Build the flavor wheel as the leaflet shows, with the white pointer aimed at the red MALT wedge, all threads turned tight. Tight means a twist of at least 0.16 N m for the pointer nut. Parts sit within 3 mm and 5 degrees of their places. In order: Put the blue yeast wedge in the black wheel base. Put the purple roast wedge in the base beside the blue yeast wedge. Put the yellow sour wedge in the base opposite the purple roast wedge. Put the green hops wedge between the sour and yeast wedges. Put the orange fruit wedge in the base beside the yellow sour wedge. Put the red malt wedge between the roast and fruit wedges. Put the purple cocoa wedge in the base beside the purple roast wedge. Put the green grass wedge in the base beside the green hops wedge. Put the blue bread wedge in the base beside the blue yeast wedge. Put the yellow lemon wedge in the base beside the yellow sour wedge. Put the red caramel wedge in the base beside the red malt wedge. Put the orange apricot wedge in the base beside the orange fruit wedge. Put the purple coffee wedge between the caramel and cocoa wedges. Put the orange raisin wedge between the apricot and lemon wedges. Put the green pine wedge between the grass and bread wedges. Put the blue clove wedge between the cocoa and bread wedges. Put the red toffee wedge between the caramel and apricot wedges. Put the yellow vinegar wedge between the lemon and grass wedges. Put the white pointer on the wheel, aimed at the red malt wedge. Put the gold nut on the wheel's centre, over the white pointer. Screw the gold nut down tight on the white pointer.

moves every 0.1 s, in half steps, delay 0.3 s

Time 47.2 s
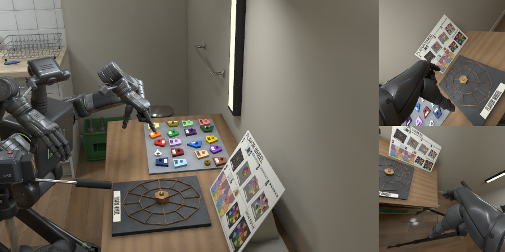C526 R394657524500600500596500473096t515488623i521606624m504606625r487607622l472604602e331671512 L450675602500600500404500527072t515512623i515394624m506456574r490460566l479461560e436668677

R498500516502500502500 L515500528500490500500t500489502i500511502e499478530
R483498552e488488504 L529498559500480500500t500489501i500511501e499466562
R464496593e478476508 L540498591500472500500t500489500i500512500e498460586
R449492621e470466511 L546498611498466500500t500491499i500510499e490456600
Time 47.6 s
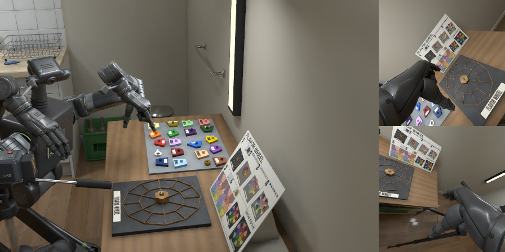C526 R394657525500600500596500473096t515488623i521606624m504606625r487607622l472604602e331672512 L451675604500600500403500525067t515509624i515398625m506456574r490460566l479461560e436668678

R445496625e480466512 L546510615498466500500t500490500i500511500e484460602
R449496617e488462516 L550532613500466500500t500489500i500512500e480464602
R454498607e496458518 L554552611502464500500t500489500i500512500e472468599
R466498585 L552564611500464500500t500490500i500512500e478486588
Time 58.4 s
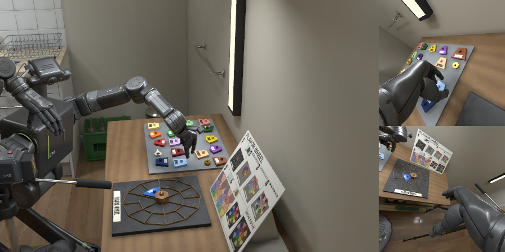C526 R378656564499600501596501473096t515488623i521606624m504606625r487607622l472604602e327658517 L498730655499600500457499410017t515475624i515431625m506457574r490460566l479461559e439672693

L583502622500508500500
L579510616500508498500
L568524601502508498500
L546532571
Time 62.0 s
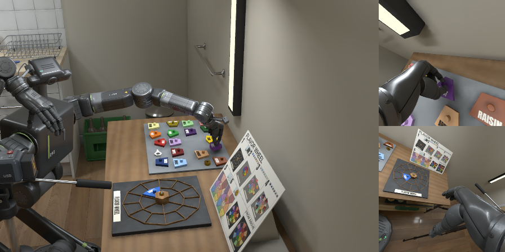C526 R378656564499600501596501473096t515488623i521606624m504606625r487607622l472604602e327658517 L527739697500600500447500415001t515465624i516442625m506456571r490460563l479461556e442684708

L440472399500566500500m500500497r500499497l500500498e481462538
L438490397500568502500e487482530
L438500395498568502500m500500497r500499498l500499498e492490522
L440498393498568502500e492492512
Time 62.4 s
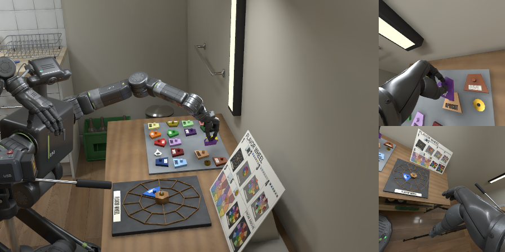C526 R378656564499600501596501473096t515488623i521606624m504606625r487607622l472604602e327658517 L519728683500600501423500436001t515464624i516442625m506456567r490460559l479461554e438674716

R498498502 L440498397498566500500e496494506
L440498395498568500500t502490497m500499498r499499499l500499499
L438498395498568500500
L438500395498570502500e506504488
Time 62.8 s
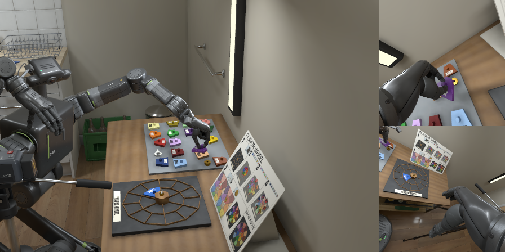C526 R378656564499600501596501473096t515488623i521606624m504606625r487607622l472604602e327658517 L507727662500600501403500477001t515464624i516442625m506456564r490459557l479459552e436670720

L438500397500568502500e508504478
L440496395498568500500e509506472
L438498395498568500500e511512468
L440496397498566500500e513512458
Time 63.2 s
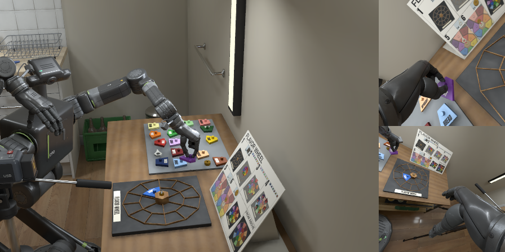C526 R378656564499600501596501473096t515488623i521606624m504606625r487607622l472604602e327658517 L495728642500600500403499523001t516464624i516441625m506455563r490458556l478459551e436671719

L438500397498568500500e513516454
L444508405498562500500
L450518415498556500500
L463532441500540500500
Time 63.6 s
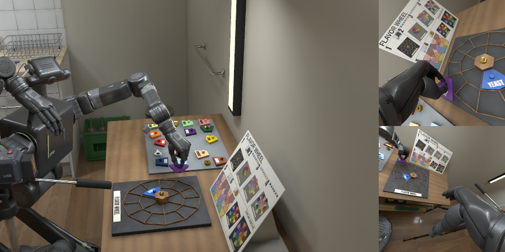C526 R378656564499600501596501473096t515488623i521606624m504606625r487607622l472604602e327658517 L483727621500600501423500564001t516464624i516441625m506455563r490458556l478459551e438672712

L479530468500522500500
L492520490498510500500
hold
hold
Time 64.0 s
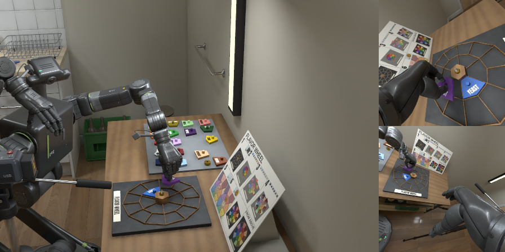C526 R378656564499600501596501473096t515488623i521606624m504606625r487607622l472604602e327658517 L474733605500600501449499586001t516464624i516441625m506455563r490458556l478459551e441679702

hold
hold
hold
hold
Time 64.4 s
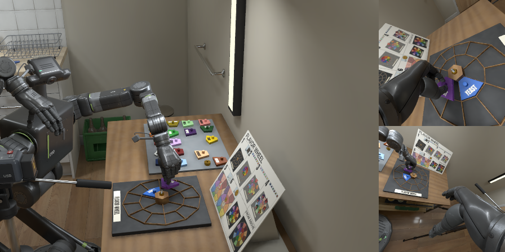C526 R378656564499600501596501473096t515488623i521606624m504606625r487607622l472604602e327658517 L474734605500600500451500587001t516464624i516441625m506455563r490458556l478459551e441680702

L500498504
hold
L500498504
hold
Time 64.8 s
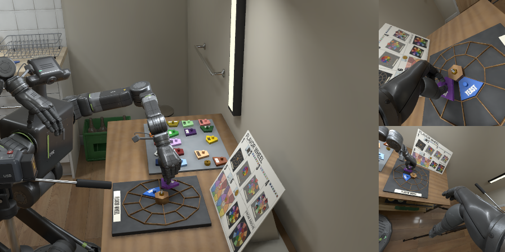C526 R378656564499600501596501473096t515488623i521606624m504606625r487607622l472604602e327658517 L474734605500600500451500587001t516464624i516441625m506455563r490458556l478459551e441680702

hold
L496514502506492498500
L494530502512486496500
L492540498514488494500e499490470
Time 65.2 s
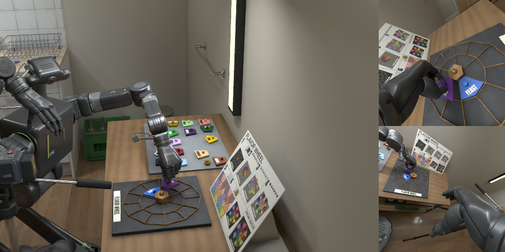C526 R378656564499600501596501473096t515488623i521606624m504606625r487607622l472604602e327658517 L474734605500600500451500587001t516464624i516441625m506455563r490458556l478459551e441680702

L496534496512496496500
L496522494508500498500
L496510496502500500500t502493498i501508498r500499500
L498506502490500502500t501497499i500503499
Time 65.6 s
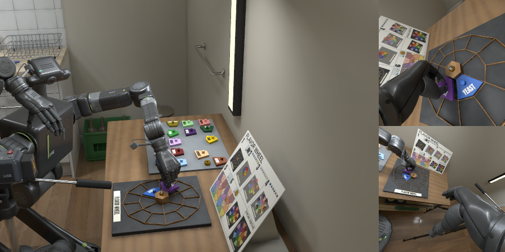C526 R378656564499600501596501473096t515488623i521606624m504606625r487607622l472604602e327658517 L473740605502600507445496583001t516464624i516441625m506455563r490458556l478459551e441679699

L500508508482500504500t500501500i500499500r500501500
L502506510484500504500t500501500i500499500r500501500
Lt500502500i500498500
Lt500502500i500498500
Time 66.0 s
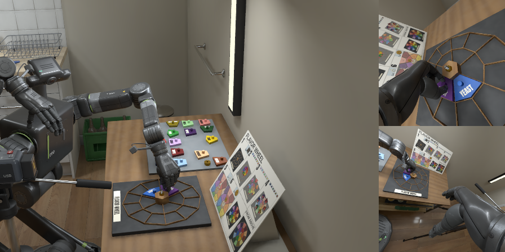C526 R378656564499600501596501473096t515488623i521606624m504606625r487607622l472604602e327658517 L473743604502600505445496584002t516465624i516441625m506455563r490458556l478459551e442680697

hold
hold
L498498502
Li499498500
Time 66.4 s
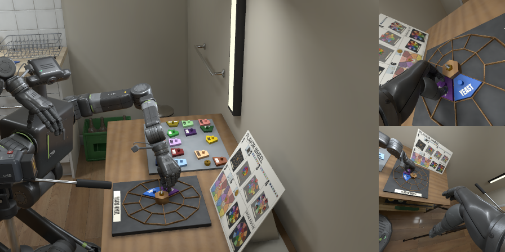C526 R378656564499600501596501473096t515488623i521606624m504606625r487607622l472604602e327658517 L473744605500600500445500584006t516468624i516439625m506455563r490459556l478459551e442682701

hold
L498500500
hold
Li500499500
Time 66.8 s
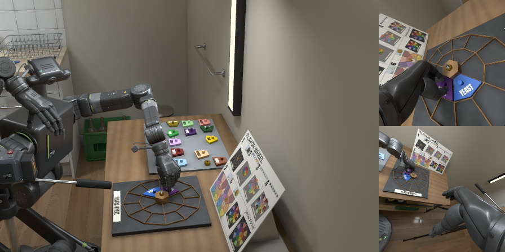C526 R378656564499600501596501473096t515488623i521606624m504606625r487607622l472604602e327658517 L473744605500600500445500584006t516468624i516438625m506455563r490459556l478459551e442682701

hold
hold
L498482502
L498466506498500502500t500503500i500495500m500500501r500500501l500500501
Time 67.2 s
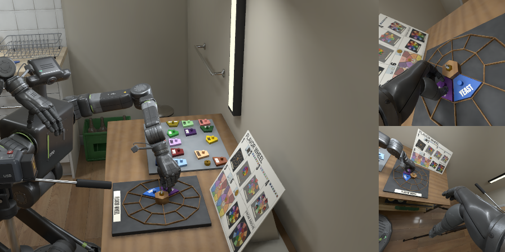C526 R378656564499600501596501473096t515488623i521606624m504606625r487607622l472604602e327658517 L473744604500600500445500584006t516468624i516438625m506455563r490459556l478459551e442682701

L506444520498498502500t500507500i500493500m500501505r500500503l500501503
L515436542500496500500m500501504r500501503e491470536
L530444575500492500500i499498500m500501508r500501506l501502505e487472560
L542464607500488500500t499502500m500500506l501500503e486488580
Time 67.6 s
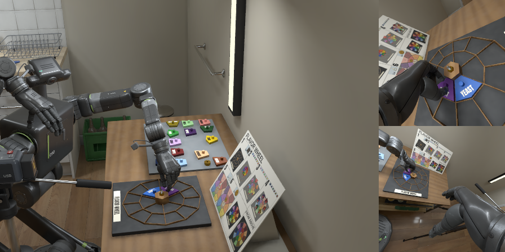C526 R378656564499600501596501473096t515488623i521606624m504606625r487607622l472604602e327658517 L473739605499600500445500584012t516471624i516433625m506456564r490459558l478459552e442681702

L553484627500486500500m500500502r500500504l500500503e482502592
L555492635500486500500m500500502l500500502e478508592
L555498637500486500500m500500502r500500502e474512589
L555500637500486500500r500500502l501500501e472516583
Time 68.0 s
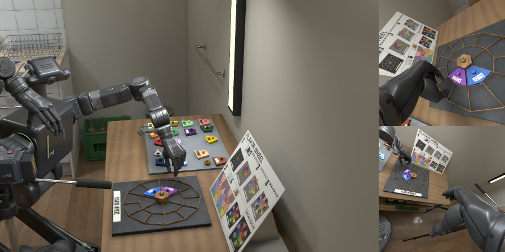C526 R378656564499600501596501473096t515488623i521606624m504606625r487607622l472604602e327658517 L481731623500600500439500579016t515475624i515431625m506456571r490460564l478460557e439677717

L555498637500486500500m500500502l501500501e470514575
L555498637500486500500
L555498637500484500500
L555500637502484502500
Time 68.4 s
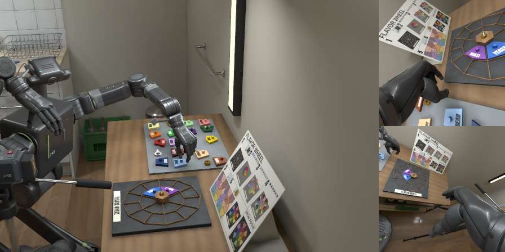C526 R378656564499600501596501473096t515488623i521606624m504606625r487607622l472604602e327658517 L491731646500600499433500574017t515475624i515431625m507457573r490460566l479460558e435679730

L555500635502486500500e473512543
L553498633500486500500e481512532
L555498633500486500500e481510526
L555498633500486500500e488512516
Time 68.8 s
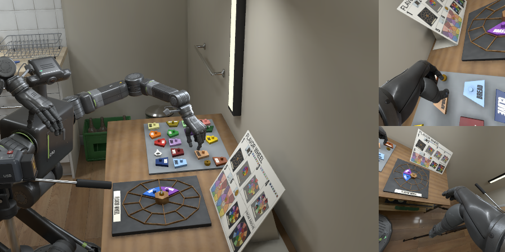C526 R378656564499600501596501473096t515488623i521606624m504606625r487607622l472604602e327658517 L502731673499600500426499567016t515475624i515431625m507457574r490460566l479460559e429683742

L555498635502486500500e496512506
L553502631502484500500e500510498
L546516615500486500500
L538530595500490498500
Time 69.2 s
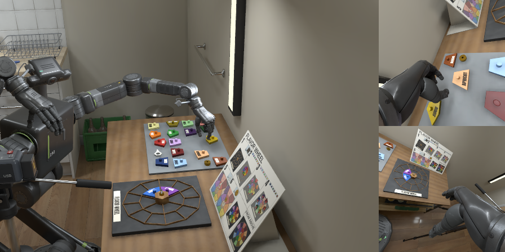C526 R378656564499600501596501473096t515488623i521606624m504606625r487607622l472604602e327658517 L515731703499600499419500558016t515475624i515431625m507457574r490460566l479460559e425686748

L523536562502494498500
L511526530502496498500
L502512508
hold
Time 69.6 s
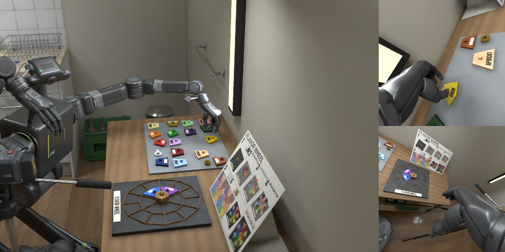C526 R378656564499600501596501473096t515488623i521606624m504606625r487607622l472604602e327658517 L523736722499600499415500552016t515475624i515431625m507457574r490460566l479460559e427690746

L498498498
hold
hold
hold
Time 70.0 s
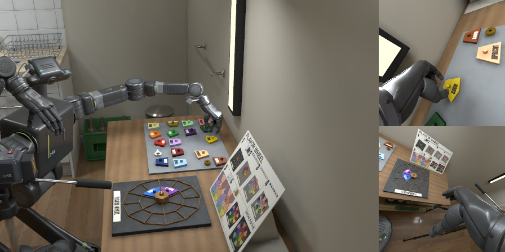C526 R378656564499600501596501473096t515488623i521606624m504606625r487607622l472604602e327658517 L524738723500600500414500552016t515475624i515431625m507457574r490460566l479460559e428691746

hold
L498494498
hold
hold
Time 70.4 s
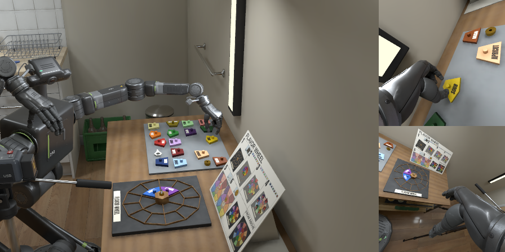C526 R378656564499600501596501473096t515488623i521606624m504606625r487607622l472604602e327658517 L524739723500600500414500552016t515475624i515431625m507457574r490460566l479460559e428691745

L498498498
hold
hold
L498506500
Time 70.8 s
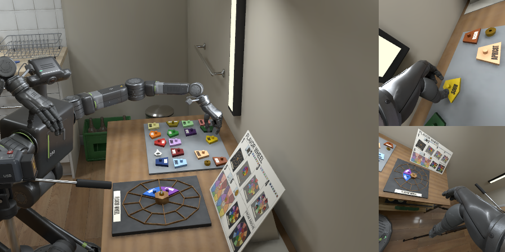C526 R378656564499600501596501473096t515488623i521606624m504606625r487607622l472604602e327658517 L524738723500600500414500552016t515475624i515431625m507457574r490460566l479460559e428691745

L498516502t501495499i501504499m500500499r500500499
L498524502t500499500i500501500m500499500r500501500
L498524502t500497501i500503501r500501500
L498520500t500498501r500500501
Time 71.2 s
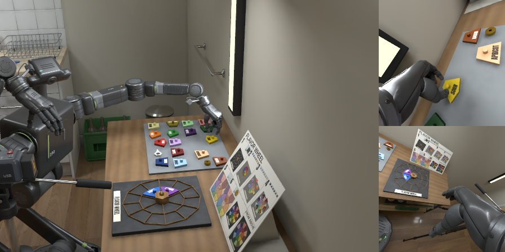C526 R378656564499600501596501473096t515488623i521606624m504606625r487607622l472604602e327658517 L524739723500600500414500552016t515475624i515431625m507457574r490460566l479460559e428691745

L498516500t500496500i500504500r500499500
Lt500495500i500506500
L498502500t500495500i500506500
Lt500496500i501506500
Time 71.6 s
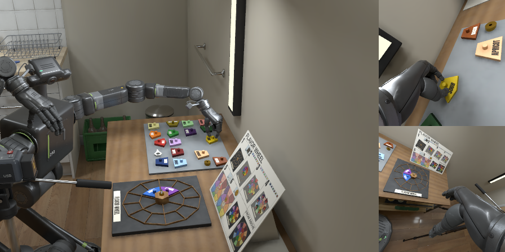C526 R378656564499600501596501473096t515488623i521606624m504606625r487607622l472604602e327658517 L524744723500600500414500552011t515471625i515434626m507456574r490460566l479460559e428693746

Lt500495500i501506500
Lt499500500
Lt500496498i501505498
Lt501491497i502509496m500500497r500500497l500500498
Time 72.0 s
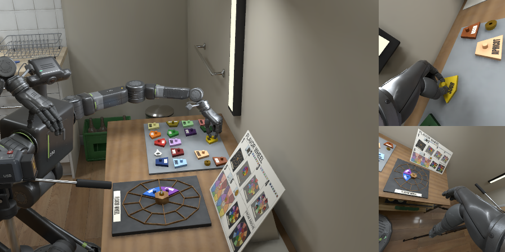C526 R378656564499600501596501473096t515488623i521606624m504606625r487607622l472604602e327658517 L524745723500600500414500552003t515467625i516441626m507456574r490460566l479460559e428694745

L498490500t501487496i501511496
L498472500i501510496m500500497r500500497l501500497
L494450490m500500497r500500497
L487430474500496500500i502511496m500500497r500500497l501500498e490462508
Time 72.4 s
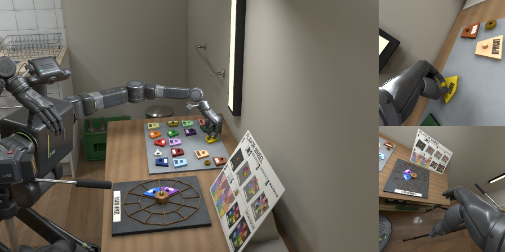C526 R378656564499600501596501473096t515488623i521606624m504606625r487607622l472604602e327658517 L524745723500600500414500552002t515466624i516443625m507456572r490460564l479460558e428694745

L477424446500488500500m500500497r500500497l500500498
L464430415500480500500
L452450389500476500500t502489497m500500497r500499497l500500498
L447472375500474500500
